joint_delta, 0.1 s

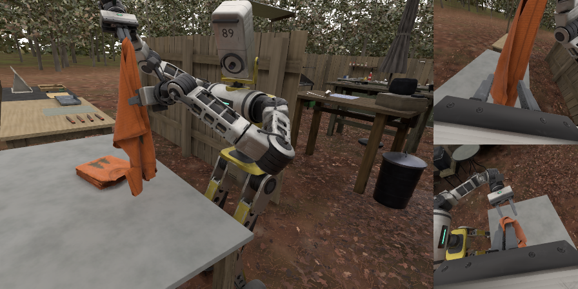R joints 117 22 -60 52 124 -103 -36, 469 -70 1360, -1 71 -70, 100 2 0, 3. L joints 75 43 -51 104 112 -52 -23, 472 28 1199, 21 -93 -30, -98 -22 0, 50. Torso joints 410. Base. Camera 733 772 1347, -57 -74 -35, -80 60 6

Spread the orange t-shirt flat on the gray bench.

R500500500500500500500497 L499501501500501500499500
